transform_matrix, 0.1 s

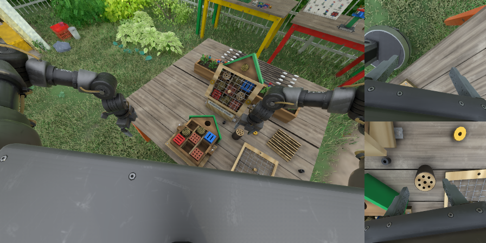R 463 -314 110, 0 0 -100, -34 -94 0, 72. L 390 326 160, 0 -1 -100, 100 7 0, 110. Base. Camera 115 9 776, 48 6 -88, 12 -99 0
right matrix: 0.939 -0.345 -0.001 0.463 -0.345 -0.939 0.003 -0.314 -0.002 -0.002 -1.000 0.110; gripper: 0.072
left matrix: -0.067 0.998 0.000 0.390 0.998 0.067 -0.005 0.326 -0.005 0.000 -1.000 0.160; gripper: 0.110
base: 0.000 0.000 0.000

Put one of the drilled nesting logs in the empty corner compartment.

right matrix: 0.939 -0.344 -0.001 0.463 -0.344 -0.939 0.002 -0.314 -0.001 -0.001 -1.000 0.104
left matrix: -0.067 0.998 0.000 0.390 0.998 0.067 -0.005 0.325 -0.005 0.000 -1.000 0.160
